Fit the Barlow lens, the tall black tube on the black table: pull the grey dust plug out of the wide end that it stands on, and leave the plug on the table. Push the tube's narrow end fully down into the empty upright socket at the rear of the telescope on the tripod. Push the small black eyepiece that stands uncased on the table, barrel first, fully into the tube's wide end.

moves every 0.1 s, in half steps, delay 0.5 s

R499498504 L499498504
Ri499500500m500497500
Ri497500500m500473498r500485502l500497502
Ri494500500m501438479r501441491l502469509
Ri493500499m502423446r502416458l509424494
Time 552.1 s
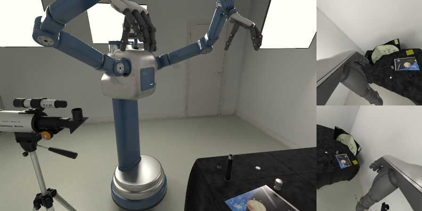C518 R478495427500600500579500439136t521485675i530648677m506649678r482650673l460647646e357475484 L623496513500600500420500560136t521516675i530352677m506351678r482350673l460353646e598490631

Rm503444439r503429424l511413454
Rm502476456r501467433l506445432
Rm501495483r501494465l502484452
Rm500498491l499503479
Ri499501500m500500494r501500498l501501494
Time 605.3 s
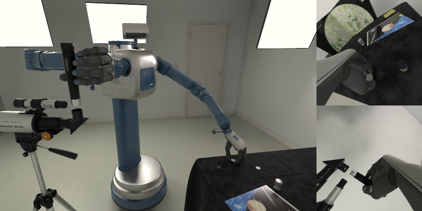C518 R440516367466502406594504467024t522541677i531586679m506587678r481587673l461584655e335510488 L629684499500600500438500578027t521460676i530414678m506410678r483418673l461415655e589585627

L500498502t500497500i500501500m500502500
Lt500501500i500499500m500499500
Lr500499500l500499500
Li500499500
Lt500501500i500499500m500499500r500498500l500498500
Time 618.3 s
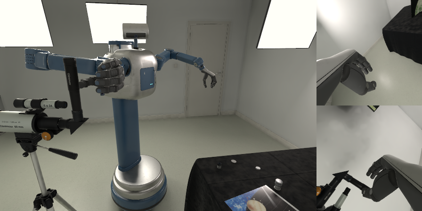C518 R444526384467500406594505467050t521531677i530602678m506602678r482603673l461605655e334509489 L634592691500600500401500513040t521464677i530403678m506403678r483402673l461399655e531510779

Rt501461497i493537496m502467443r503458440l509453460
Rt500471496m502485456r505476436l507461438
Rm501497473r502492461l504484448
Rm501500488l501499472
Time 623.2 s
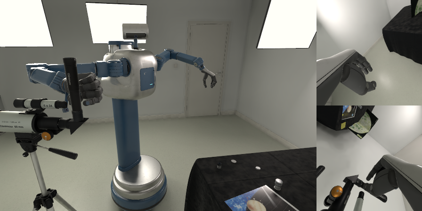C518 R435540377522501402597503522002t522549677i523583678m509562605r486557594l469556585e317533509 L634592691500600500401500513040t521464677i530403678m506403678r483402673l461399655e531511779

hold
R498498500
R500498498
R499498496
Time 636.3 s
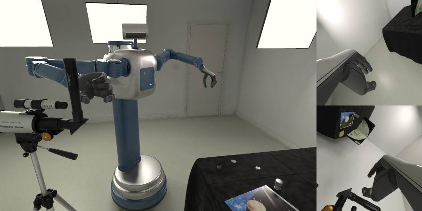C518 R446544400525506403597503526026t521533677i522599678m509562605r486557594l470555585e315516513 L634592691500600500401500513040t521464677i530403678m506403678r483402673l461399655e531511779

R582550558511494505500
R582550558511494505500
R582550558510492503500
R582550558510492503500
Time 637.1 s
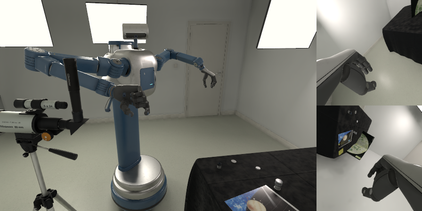C518 R481566423532521408594506534026t521533677i522599678m509562605r486557594l470555585e334511488 L634592691500600500401500513040t521464677i530403678m506403678r483402673l461399655e531511779

R582550556510492503500
R582548556510492503500
R582550556510492503500
R582548558510492503500
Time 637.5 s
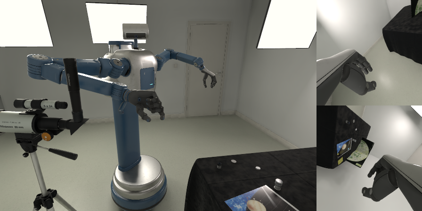C518 R501579437536530412592506540026t521533677i522599678m509562605r486557594l470555585e346524475 L634592691500600500401500513040t521464677i530403678m506403678r483402673l461399655e531511779

R582550558511492505500
R582548556511494505500
R582548556510494503500
R582550556510492503500e595568486
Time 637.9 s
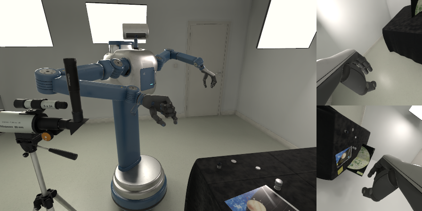C518 R516589447539536415590505544026t521533677i522599678m509562605r486557594l470555585e362542465 L634592691500600500401500513040t521464677i530403678m506403678r483402673l461399655e531511779

R580550556510492503500e596562492
R582548556510492503500e594558496
R582550556510492503500
R582550556510492503500
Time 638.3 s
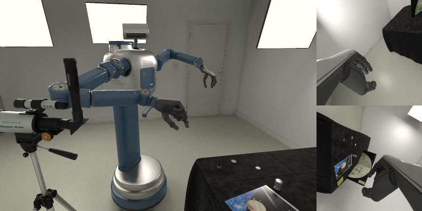C518 R534600459541543420588505548026t521533677i522599678m509562605r486557594l470555585e381560460 L634592691500600500401500513040t521464677i530403678m506403678r483402673l461399655e531510779

R581550554510492503500
R581550554510492503500
R581550554510492503500
R581550554510492503500
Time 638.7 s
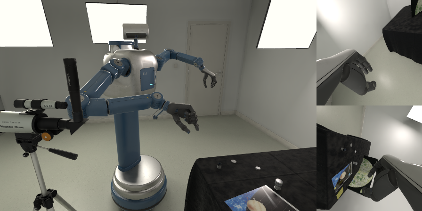C518 R553612472544551426585504553026t521533677i522599678m509562605r486557594l470555585e400572460 L634592691500600500401500513040t521464677i530403678m506403678r483402673l461399655e530510779

R579552550510494503500e588534523
R574556547510494503500
R566562540510494501500
R550576526508494501500
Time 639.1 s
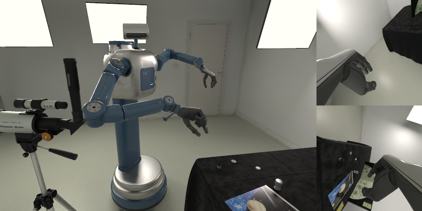C518 R569622482545556431583503556026t521533677i522599678m509562605r486557594l470555585e419583463 L634592691500600500401500513040t521464677i530403678m506403678r483402673l461399655e530510779

R534590510
R518602496
R507608491
R502602488
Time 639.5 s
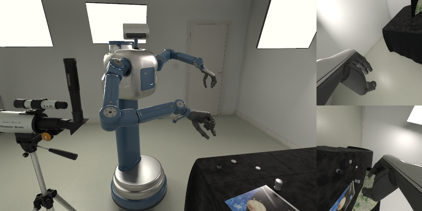C518 R585634493546562437580501560026t521533677i522599678m509562605r486557594l470555585e436590469 L634592691500600500401500513040t521464677i530403678m506403678r483402673l461399655e530510779

R500584488
R499556490
R497532492e503508508
R495512495
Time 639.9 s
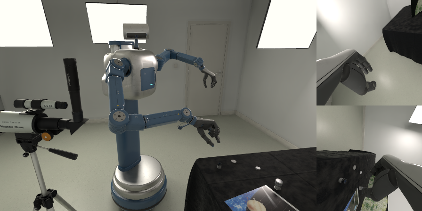C518 R593653496546564439579501561026t521533677i522600678m509562605r486557594l470555585e440599475 L634592691500600500401500513040t521464677i530403678m506403678r483402673l461399655e530510779

hold
hold
hold
hold
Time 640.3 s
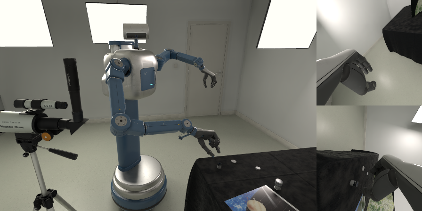C518 R594669495547564439579500561026t521533677i522600678m509562605r486557594l470555585e440605480 L634592691500600500401500513040t521464677i530403678m506403678r483402673l461399655e530510779

hold
R498498496
hold
hold
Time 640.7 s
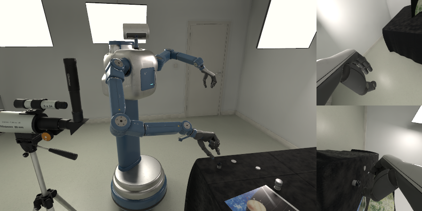C518 R593670494547564439579500561026t521533677i522600678m509562605r486557594l470555585e440604480 L634592691500600500401500513040t521464677i530403678m506403678r483402673l461399655e530510779

hold
R501504496t500503500i500499500
R505512491r500500499
R510526485t500506499i500496499m500500497r500501497l500500497
R514536480t500501500i500499500m500500501r500501500l500500499
R518542480t500501500m500500501
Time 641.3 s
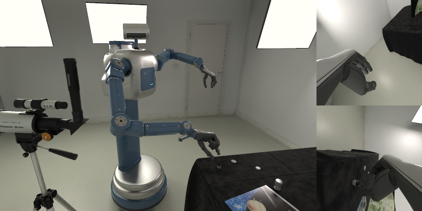C518 R593670494547564439579500561026t521533677i522600678m509562605r486557594l470555585e439604479 L634592691500600500401500513040t521464677i530403678m506403678r483402673l461399655e530510779

R518540480t500504500i500497500m500500498r500500498l500500499
R512530482t500499500i499499500m500500501r500500501l500500501
R507518489t500502500i500498500m499500500r500499500
R501508496t499497500i499501500m500500502r500500502
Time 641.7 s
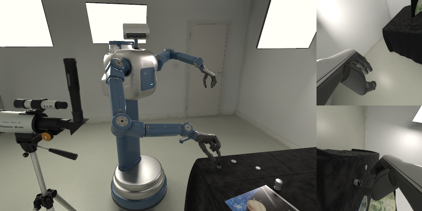C518 R596675491547564439579500561021t522537676i522597677m509562604r486557592l470556583e442605481 L634592691500600500401500513040t521464677i530403678m506403678r483402673l461399655e530510779

Rt500498500
hold
hold
Rt500501500
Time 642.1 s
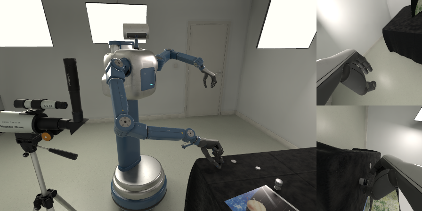C518 R599682488547564439579500561020t521538676i522596678m509561605r486557593l469555584e445607484 L634592691500600500401500513040t521464677i530403678m506403678r483402673l461399655e530510779

Rt500504500i500497500
hold
Rt500504500i500497500
Rt500503500i500496500
Rt500503500
Rt500503500i500496500
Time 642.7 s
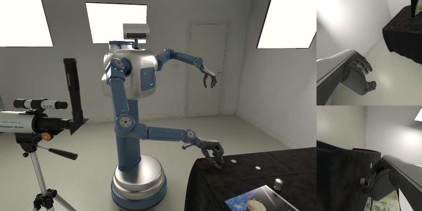C518 R599682488547564439579500561022t521536676i521597678m509561605r486557594l469556584e445607484 L634592691500600500401500513040t521464677i530403678m506403678r483402673l461399655e530510779

Rt500503500i500496500
Rt500503500i500496500
Rt500503500i500496500
Rt500499500i500499500
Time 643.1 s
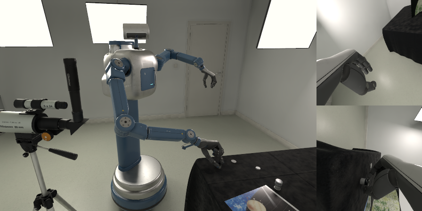C518 R599682487547564439579500561015t522541676i522594678m509561605r486557594l469556584e445607484 L634592691500600500401500513040t521464677i530403678m506403678r483402673l461399655e530510779

Rt500503499i500496499m500500499r500500498l501500499
Rt500508498i501492498m500500496r500500496l501501496
Rt501510497i501491497m500499495r500500496
Rm500500495r500500496l501501496
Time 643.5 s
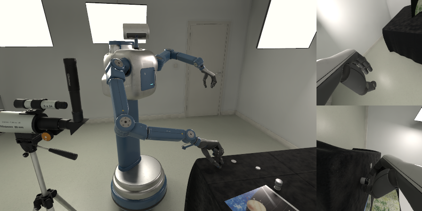C518 R599682488547564439579500561010t522544677i522590678m509561605r486557594l469556584e445607484 L634592691500600500401500513040t521464677i530403678m506403678r483402673l461399655e530510779

Rt501510498i501491498m500500495r500500496l501501497
Rm500500495r500500496l501501497
Rm500500496r500501496l500501497
Rm500500496r500501496l500501497
R498496498m500500496r500501496l500501497
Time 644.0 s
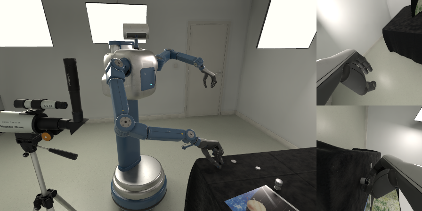C518 R599682487547564439579500561009t522545676i522588678m509561601r486557590l470556581e445607484 L634592691500600500401500513040t521464677i530403678m506403678r483402673l461399655e530510779

R498486498m500500496r499501496l500501497
R498470500m500501496l500501497
R496444501r499502498
R492420499
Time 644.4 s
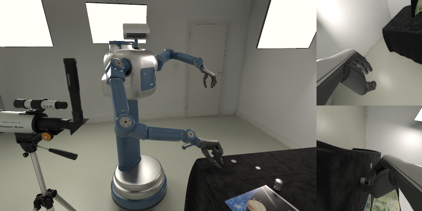C518 R599682488547564439579500561009t522545676i522588678m510562595r486558585l470558577e445607484 L634592691500600500401500513040t521464677i530403678m506403678r483402673l461399655e530510779

R483402492500502500500m499502499r500502499
R470398484500506500500
R454400472502510500500e466452456
R439408463502512502500
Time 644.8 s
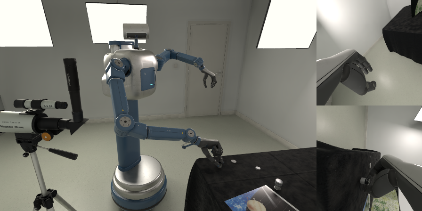C518 R599679487547564439579500561009t522545676i522588678m510562590r486559581l469559573e444605482 L634592691500600500401500513040t521464677i530403678m506403678r483402673l461399655e530510779

R428412457500514502500
R424414457500514500500
R424414455498514500500
R426414453498514500500
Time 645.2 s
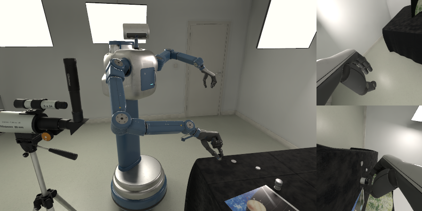C518 R594657485546564438581499559010t522545676i522588678m509564589r486560580l469559572e439597473 L634592691500600500401500513040t521464677i530403678m506403678r483402673l461399655e530510779

R426414453498516502500
R424416455500516502500
R424416455500516500500
R424416453500516500500e445444479
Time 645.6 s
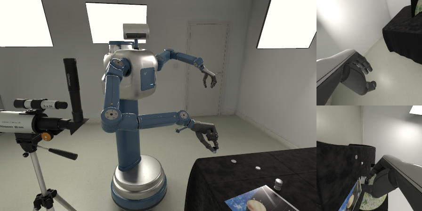C518 R579640476540564434586499551010t522545676i522588678m509564589r486560580l469559572e426588466 L634592691500600500401500513040t521464677i530403678m506403678r483402673l461399655e530510779

R424414453498516502500
R424414453498516502500
R424416455500516502500
R424416453500516500500
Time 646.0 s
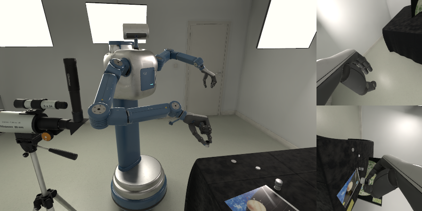C518 R566625468534564431590500544010t522545676i522588678m509564589r486560580l469559572e413578461 L634592691500600500401500513040t521464677i530403678m506403678r483402673l461399655e530510779

R424416453498514500500
R424416453498516502500
R424416455500516502500
R426414455500516502500
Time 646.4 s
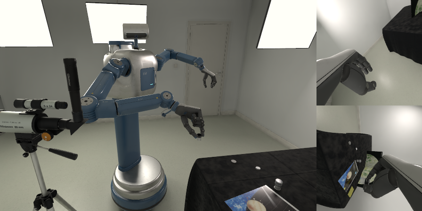C518 R551609459527563427594500535010t522545676i522588678m509564589r486560580l469559572e400567458 L634592691500600500401500513040t521464677i530403678m506403678r483402673l461399655e530510779

R424416453500516500500
R424414453498516500500
R424414453498516500500
R424414453500514502500
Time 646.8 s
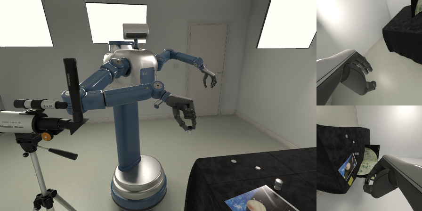C518 R536592449520563425597500525010t522545676i522588678m509564589r486560580l469559572e388555457 L634592691500600500401500513040t521464677i530403678m506403678r483402673l461399655e530510779

R424416453500514502500
R424416453500516500500
R424416455500516500500
R426414453500516500500
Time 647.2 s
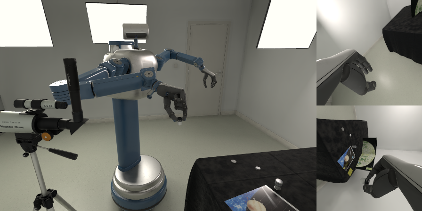C518 R519573439511563423599500514010t522545676i522588678m509564589r486560580l469559572e375544459 L634592691500600500401500513040t521464677i530403678m506403678r483402673l461399655e530510779

R426414455498516502500
R426416455498516502500
R426418455498514500500
R424416453500514500500
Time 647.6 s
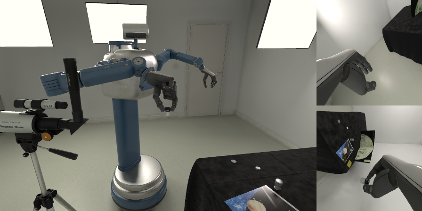C518 R505558431505563422600500506010t522545676i522588678m509564589r486560580l469559572e363534464 L634592691500600500401500513040t521464677i530403678m506403678r483402673l461399655e530510779

R424416455500514500500
R426416455498516500500
R426418455498516502500
R426416455500516502500
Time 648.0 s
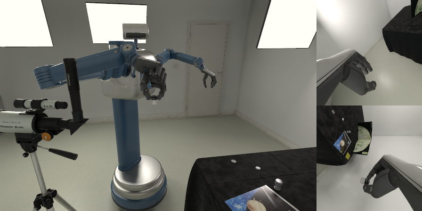C518 R490541422497563422600500496010t522545676i522588678m509564589r486560580l469559572e355528469 L634592691500600500401500513040t521464677i530403678m506403678r483402673l461399655e531510779

R426416457500516500500
R426416455498516500500
R424416455498514502500
R424416455498514502500
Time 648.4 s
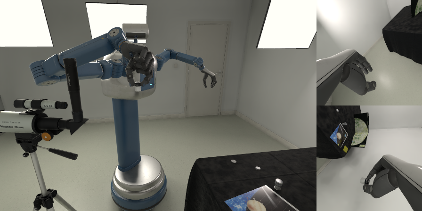C518 R475525412489562423599500486010t522545676i522588678m509564589r486560580l469559572e350525472 L634592691500600500401500513040t521464677i530403678m506403678r483402673l461399655e531511779

R426416457498516500500
R428418455498516500500
R437428451498514502500e541504475
R449442444496512502500
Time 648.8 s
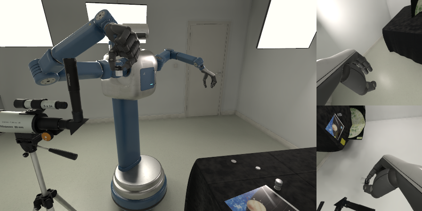C518 R458506402481563424597500476010t522545676i522588678m509564589r486560580l469559572e350524472 L634592691500600500401500513040t521464677i530403678m506403678r483402673l461399655e531511779

R470464435496510502500
R485486427
R500504421
R506512423
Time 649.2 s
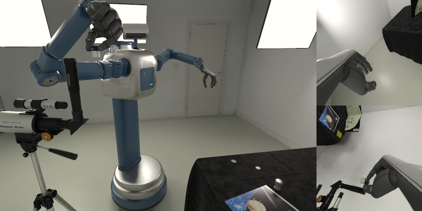C518 R444491393475563426595500468010t522545676i522588678m509564589r486560580l469559572e356525468 L634592691500600500401500513040t521464677i530403678m506403678r483402673l461399655e531510779

R508518436
R506520455
R503516477
R501512494
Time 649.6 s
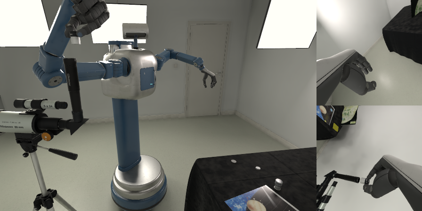C518 R439486380471563428593501464010t522545676i522588678m509564589r486560580l469559572e364525464 L634592691500600500401500513040t521464677i530403678m506403678r483402673l461399655e531510779

R500504502
hold
hold
hold
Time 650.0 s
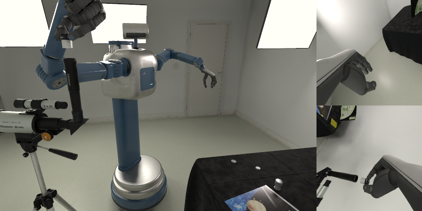C518 R440490367470562428593501463010t522545676i522588678m509564589r486560580l469559572e367527462 L634592690500600500401500513040t521464677i530403678m506403678r483402673l461399655e531510779

hold
hold
R497498504
R497498506
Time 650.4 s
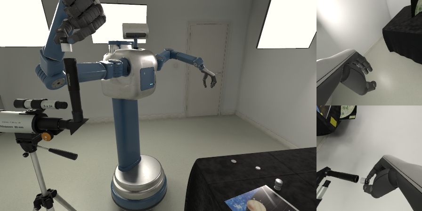C518 R440491367470562427593501463010t522545676i522588678m509564589r486560580l469559572e366527463 L634592691500600500401500513040t521464677i530403678m506403678r483402673l461399655e531510779

hold
hold
hold
R499500504496500499500
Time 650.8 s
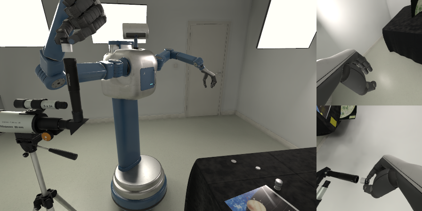C518 R440491367470562427593501463010t522545676i522588678m509564589r486560580l469559572e365527463 L634592691500600500401500513040t521464677i530403678m506403678r483402673l461399655e531510779

R499504506490500497500
R496510513481500496500
R494512515477500495500
R496510515479498497500e437486542
R497508510486498498500e459492529
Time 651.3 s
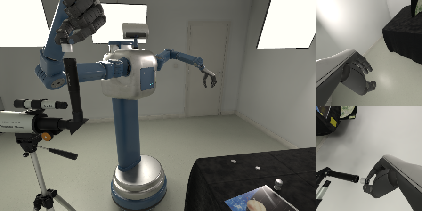C518 R440491367471561427593501463010t522545676i522588678m509564589r486560580l469559572e364527463 L634592691500600500401500513040t521464677i530403678m506403678r483402673l461399655e531510779

R501504506492498497500e481496512
hold
hold
hold
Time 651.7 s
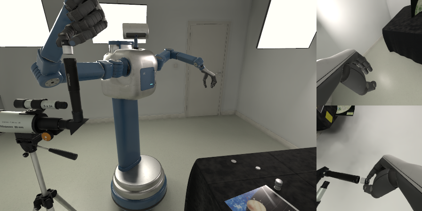C518 R440493369471552420593494463010t522545676i522588678m509564589r486560580l469559572e351524471 L634592691500600500401500513040t521464677i530403678m506403678r483402673l461399655e530510779

hold
hold
R497496504
R497496504
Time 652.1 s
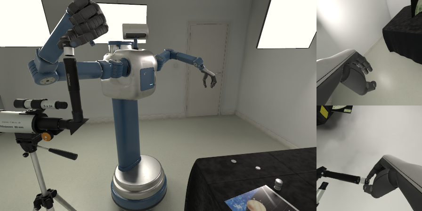C518 R440494369472548417593491464010t522545676i522588678m509564589r486560580l469559572e349523473 L634592690500600500401500513040t521464677i530403678m506403678r483402673l461399655e531511779

hold
hold
R498500500500500502500
R498504498502500504500
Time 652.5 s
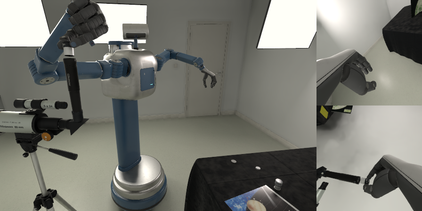C518 R440493369473548417593491464010t522545676i522588678m509564589r486560580l469559572e348523474 L634592691500600500401500513040t521464677i530403678m506403678r483402673l461399655e531511779

R498506498
R498504500
R498502502
R499500504
R497500506
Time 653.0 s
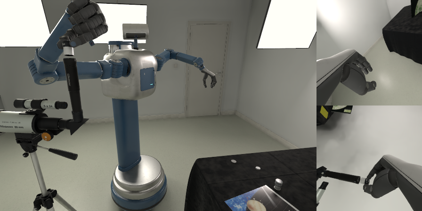C518 R440494369472549417593492464010t522545676i522588678m509564589r486560580l469559572e349523473 L634592691500600500401500513040t521464677i530403678m506403678r483402673l461399655e531511779

R497500508
R497498508
R499498506
R499498504504500499500
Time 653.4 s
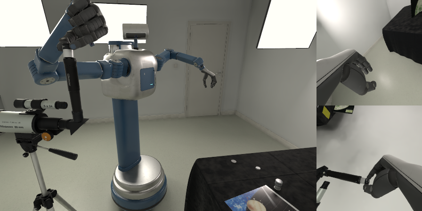C518 R440495369472549417593493464010t522545676i522588678m509564589r486560580l469559572e349523473 L634592690500600500401500513040t521464677i530403678m506403678r483402673l461399655e531511779

R498498500508500501500
R498496496514502502500
R499496494516502502500
R501496492520500501500e558512464
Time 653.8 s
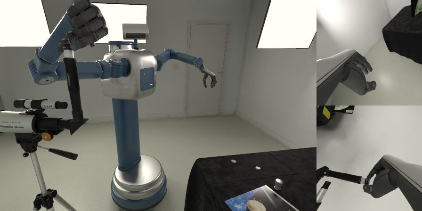C518 R440495370472549417593493464010t522545676i522588678m509564589r486560580l469559572e348523474 L634592691500600500401500513040t521464677i530403678m506403678r483402673l461399655e531511779

R499496492521500503500e560508464
R499496496514502502500
R498498500506502501500
hold
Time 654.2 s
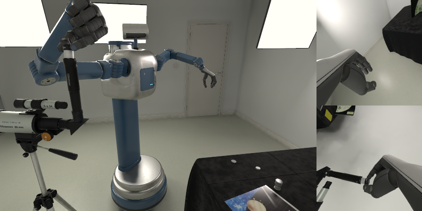C518 R440496369471555422593496463010t522545676i522588678m509564589r486560580l469559572e354525470 L634592691500600500401500513040t521464677i530403678m506403678r483402673l461399655e531511779

hold
L498498502
hold
R502500502
